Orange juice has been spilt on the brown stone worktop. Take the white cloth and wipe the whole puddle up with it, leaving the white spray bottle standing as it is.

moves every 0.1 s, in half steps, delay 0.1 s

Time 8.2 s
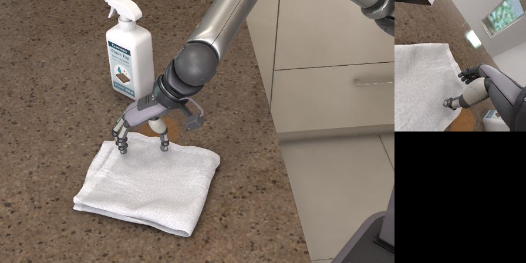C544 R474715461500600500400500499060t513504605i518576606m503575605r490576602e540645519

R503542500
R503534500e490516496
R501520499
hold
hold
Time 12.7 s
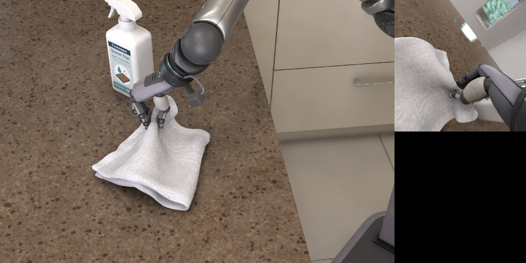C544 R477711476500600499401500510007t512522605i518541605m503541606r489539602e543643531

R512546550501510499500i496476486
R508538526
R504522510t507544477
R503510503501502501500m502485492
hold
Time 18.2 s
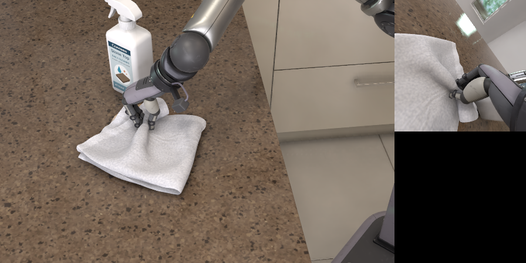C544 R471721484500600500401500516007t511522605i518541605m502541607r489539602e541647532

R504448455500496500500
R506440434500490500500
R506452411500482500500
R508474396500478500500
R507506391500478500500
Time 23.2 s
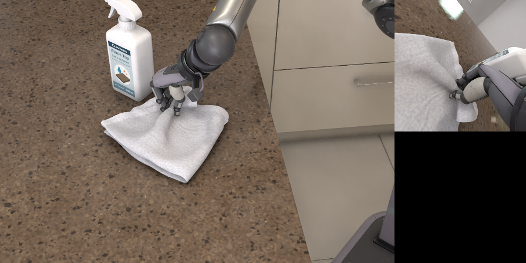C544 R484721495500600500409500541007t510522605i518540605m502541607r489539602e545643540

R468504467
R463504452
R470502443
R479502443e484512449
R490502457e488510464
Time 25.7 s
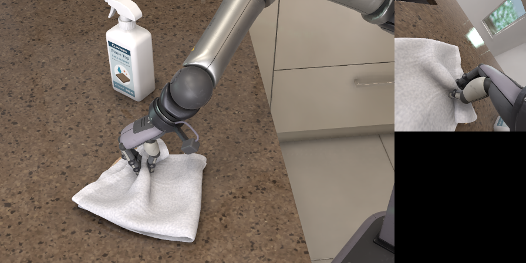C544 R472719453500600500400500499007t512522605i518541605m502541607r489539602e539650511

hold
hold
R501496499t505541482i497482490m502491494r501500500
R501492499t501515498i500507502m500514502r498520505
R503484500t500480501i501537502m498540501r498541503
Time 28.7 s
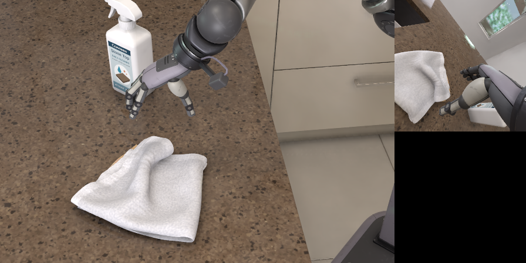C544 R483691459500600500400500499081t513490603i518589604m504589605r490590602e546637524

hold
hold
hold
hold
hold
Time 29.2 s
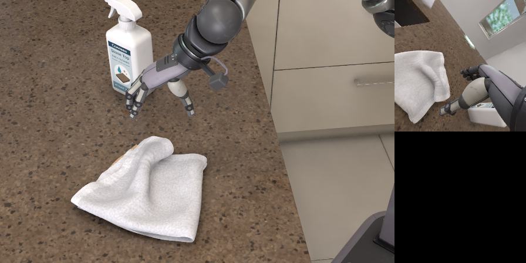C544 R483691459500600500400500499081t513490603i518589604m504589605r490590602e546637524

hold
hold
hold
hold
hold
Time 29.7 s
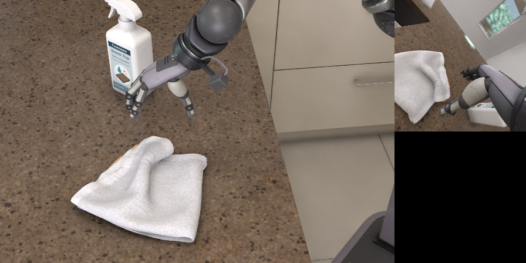C544 R483691459500600500400500499081t513490603i518589604m504589605r490590602e546637524

hold
hold
hold
hold
hold
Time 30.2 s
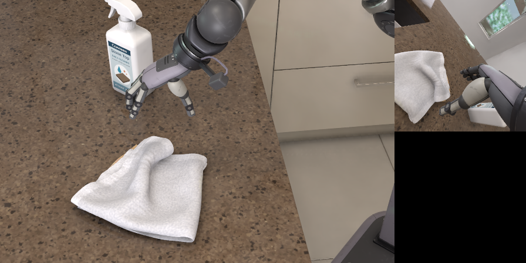C544 R483691459500600500400500499081t513490603i518589604m504589605r490590602e546637524

hold
hold
hold
hold
hold
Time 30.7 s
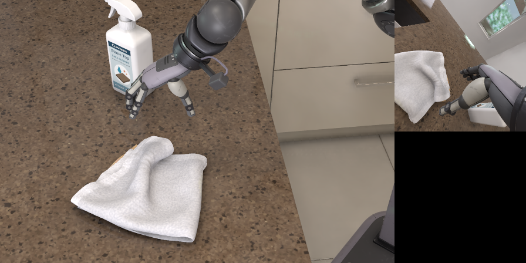C544 R483691459500600500400500499081t513490603i518589604m504589605r490590602e546637524

hold
hold
hold
hold
hold
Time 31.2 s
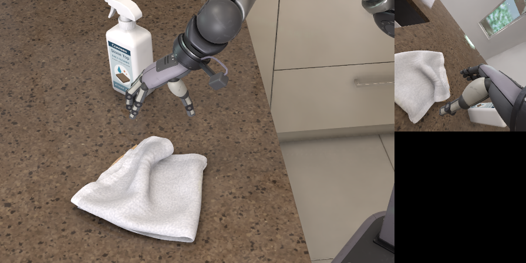C544 R483691459500600500400500499081t513490603i518589604m504589605r490590602e546637524

hold
hold
hold
hold
hold
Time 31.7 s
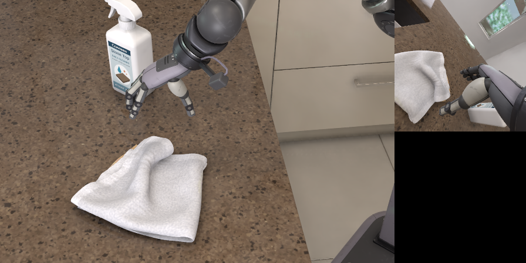C544 R483691459500600500400500499081t513490603i518589604m504589605r490590602e546637524

hold
hold
hold
hold
hold
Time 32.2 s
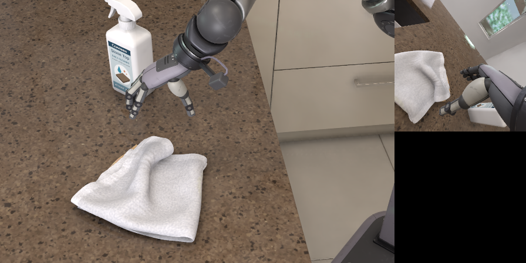C544 R483691459500600500400500499081t513490603i518589604m504589605r490590602e546637524

hold
hold
hold
hold
hold
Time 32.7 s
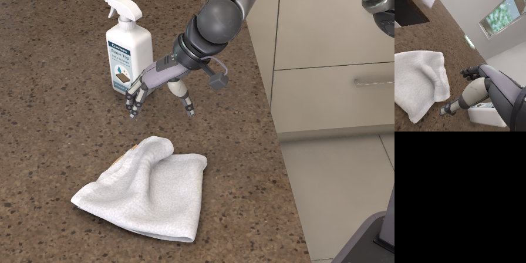C544 R483691459500600500400500499081t513490603i518589604m504589605r490590602e546637524

hold
hold
hold
hold
hold
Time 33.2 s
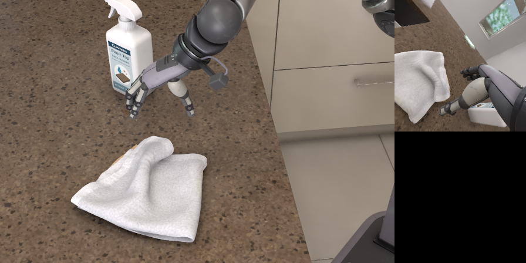C544 R483691459500600500400500499081t513490603i518589604m504589605r490590602e546637524

done
